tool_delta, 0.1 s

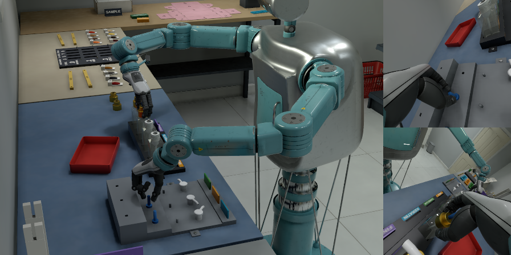R -169 710 1609, 1 100 0, 46 0 -89, 42, tips 15 19 124, 24 76 125, 6 76 125. L -120 779 1190, 0 100 0, 92 0 -39, 6, tips 15 -31 125, 15 -62 125, 7 -44 74. Base. Camera 839, 0 43 90, 100 0 0

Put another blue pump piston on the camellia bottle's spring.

R500501499500500500490t500505500i500495500m500496500 L500500500500500500499t500500500i500500500m500500500
